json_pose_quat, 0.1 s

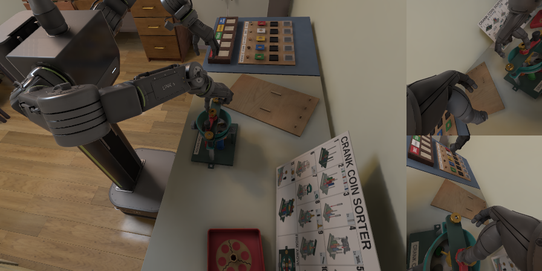R 525 -21 1007, -1 -1 -100, 74 67 -2, 63, tips 14 -1 104, 20 74 106, 5 75 106, -9 34 53, -18 33 49. L 455 162 1080, 0 0 -100, -99 17 0, 49, tips 13 -8 104, 20 -70 105, 6 -70 105, -8 -34 55, -18 -32 50. Base. Camera 629 -543 1556, -19 57 -80, 98 19 -10
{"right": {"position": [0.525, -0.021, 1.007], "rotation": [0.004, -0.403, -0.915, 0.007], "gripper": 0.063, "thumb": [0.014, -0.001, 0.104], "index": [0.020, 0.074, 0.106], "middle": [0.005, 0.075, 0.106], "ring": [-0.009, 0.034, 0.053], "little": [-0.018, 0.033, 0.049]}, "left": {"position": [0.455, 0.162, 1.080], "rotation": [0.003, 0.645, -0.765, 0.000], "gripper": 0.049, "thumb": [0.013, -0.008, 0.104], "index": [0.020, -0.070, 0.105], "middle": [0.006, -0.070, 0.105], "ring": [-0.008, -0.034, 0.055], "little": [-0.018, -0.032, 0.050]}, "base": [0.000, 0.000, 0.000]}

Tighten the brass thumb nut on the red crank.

{"right": {"position": [0.549, -0.016, 1.007], "rotation": [0.002, -0.403, -0.915, 0.003], "gripper": 0.058, "thumb": [0.012, 0.005, 0.104], "ring": [-0.009, 0.034, 0.054], "little": [-0.018, 0.033, 0.050]}, "left": {"position": [0.455, 0.163, 1.079], "index": [0.020, -0.071, 0.105], "little": [-0.017, -0.033, 0.050]}}
